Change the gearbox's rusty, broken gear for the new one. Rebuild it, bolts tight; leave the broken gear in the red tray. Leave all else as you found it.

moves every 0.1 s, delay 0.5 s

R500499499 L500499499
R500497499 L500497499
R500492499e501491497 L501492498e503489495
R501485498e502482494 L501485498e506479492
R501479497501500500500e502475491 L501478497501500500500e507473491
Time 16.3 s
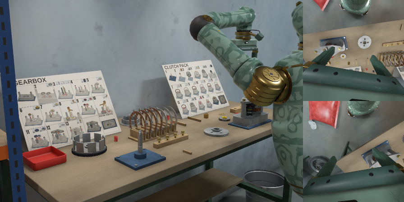C513 R666555629500600501407500464110e735521623 L594544614501600499407500463110e542498563

R501475498e501472491 L501474497e508473491
R500474499e500473492 L500474499e508475492
R500475500e500475493 L500475500e507478495
R500477500e500475493 L500477500e506477495
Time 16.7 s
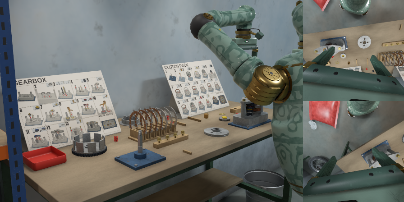C513 R666551629500600501407500464110e736517622 L594540614501600499407500463110e544494561

R500477499e500474493 L500477499e506477495
R500478499e500475493 L500478499e506477495
R500479500e501476493 L500479500e506478496
R500478500e500476494 L500478500e505480497
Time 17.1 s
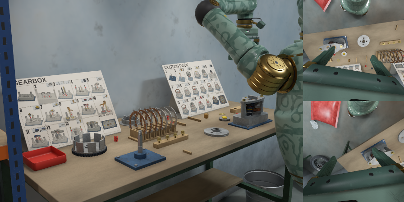C513 R666541628500600501407500464110e736506619 L594529613501600500407501463110e547483558

R500478500e500476494 L500478500e505480497
R500479500e500477494 L500479500e505479497
R500479500e500476494 L500479500e505479497
R500479500e500476495 L500480500e504480497
